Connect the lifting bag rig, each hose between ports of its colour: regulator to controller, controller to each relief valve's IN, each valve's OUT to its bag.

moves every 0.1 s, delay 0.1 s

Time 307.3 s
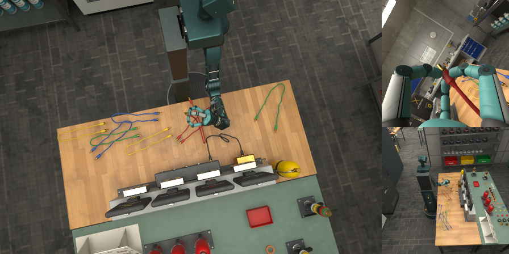C582 R495782306403479514479598502016t500485634i515508635m485508635e534825361

R514448500501493513500i489497493m511497493
R513448501501494510500t500501501i489497494m511497493
R512448501501494508500i489497493m511497493
R512447501500494508500i489497493m511497493
R511447502500494507500i489497493m511497493
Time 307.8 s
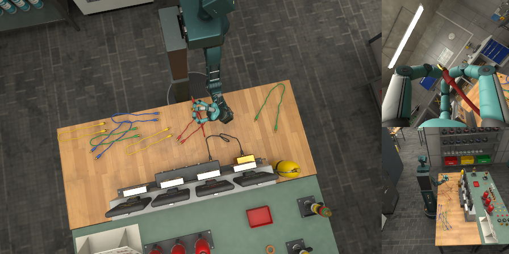C582 R502753306408461502461592501016t500485634i515508635m485508635e535825361

R510447502500494506500i489497493m511497493
R510446502500494506500i489497493m511497493
R510446501500494505500i489497493m511497493
R509446501500494505500i489497493m511497493
R509446502500493505500i489497493m511497493
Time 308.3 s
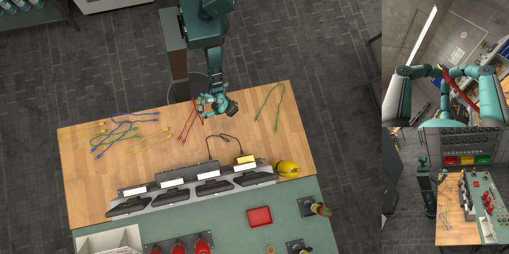C582 R508723306412452493452588496016t500485634i515509635m485508635e539819351

R509447502500493504500t500500501i489497493m511497493
R508447502499494503500i489497493m511497492
R507449502499495502500i489498493m511497492
R506461501500496501500i489498494m511497493
R504474501500497501500i489497493m511497492
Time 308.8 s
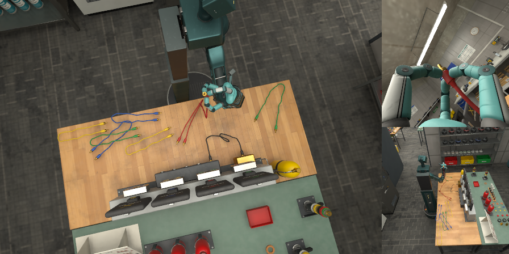C582 R513694307416448484449585489016t500485635i515509635m485508635e545804335

R502487501i489497493m511497493
R500496501i488497493m511498493
Ri489497493m511498493
Ri489497493m511498493
Ri489498493m511498493
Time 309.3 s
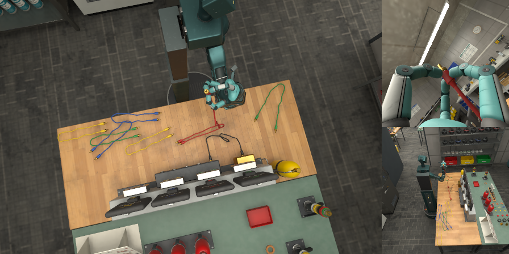C582 R514690307417447482448585489016t500485635i515509635m485508635e547799332

Ri489497493m511498493
Rt500499501i488497493m511498493
Ri488498493m511498493
Ri489498493m511498493
Ri489498493m511498493
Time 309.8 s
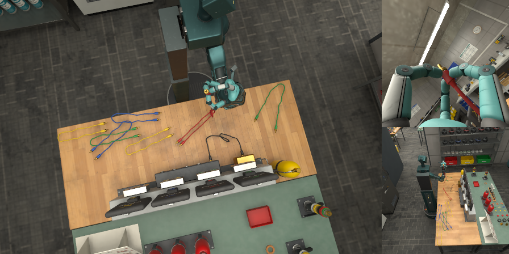C582 R514690307417447482448585489016t500485635i515509635m485508635e547799332

Ri488498493m511498493
Ri488498493m512498493
Ri488498493m512498493
Ri489498493m511498493
Ri488498493m511498493
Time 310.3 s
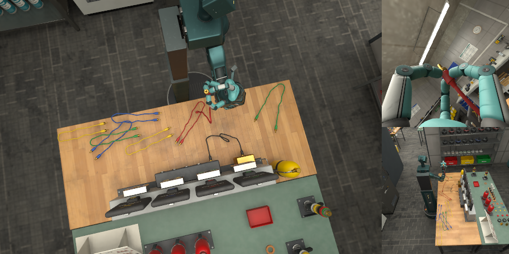C582 R514690307417447482448585489016t500485635i515509635m485508635e547799332

Ri488498493m512498492
Ri488498493m512498492
Ri488498493m512498493
Ri488498493m511498493
Ri488498493m511498493
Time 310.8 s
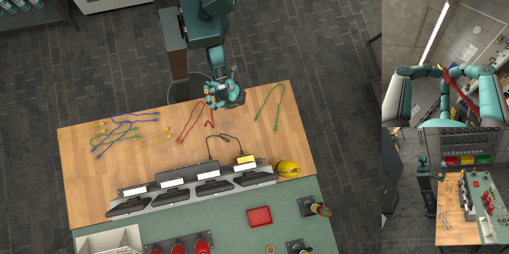C582 R514690307417447482448585489016t500485635i515508635m485508635e547799332

Ri488498492m512498492
Ri488498492m512498492
Ri488498493m512498493
Rt500498501i489498493m511498492
Ri489499493m511498492
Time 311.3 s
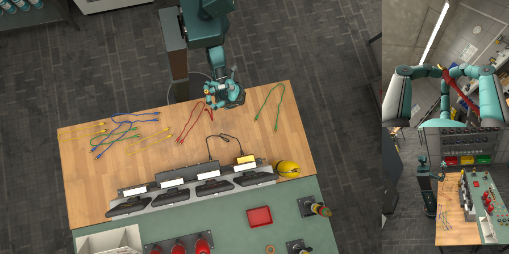C582 R514690307417447482448585489016t500485635i515509635m485508635e547799332

Ri488498493m512498493
Rt500500501i488498493m512498493
Ri489498493m511498493
Ri489499494m511498493
Ri488498493m511498493
